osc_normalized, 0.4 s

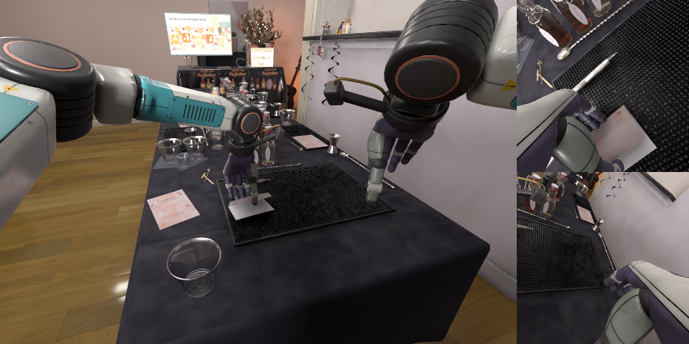R 572 14 204, 0 0 -100, 100 0 0, 93, tips 15 -10 122, 21 103 119, 4 105 123, -13 105 119, -28 101 98. L 631 283 43, -34 -35 -87, -60 -64 49, 56, tips 15 -12 122, 21 -83 123, 4 -82 123, -13 -83 120, -28 -85 106. Camera 183 40 401, 79 39 -48, 44 -90 0

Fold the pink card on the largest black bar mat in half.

[0.000, 0.000, 0.000, 0.000, 0.000, 0.000, -1.00, 0.000, 0.000, 0.000, 0.000, 0.000, 0.000, 0.000, 0.000, 0.000, 0.000, 0.000, 0.000, 0.000, 0.000, 0.000, 0.013, 0.016, -0.015, 0.000, 0.000, 0.000, -0.12, 0.000, -0.025, -0.001, 0.003, 0.015, 0.001, 0.000, 0.011, -0.001, 0.000, 0.026, 0.000, 0.000, 0.027, 0.005]
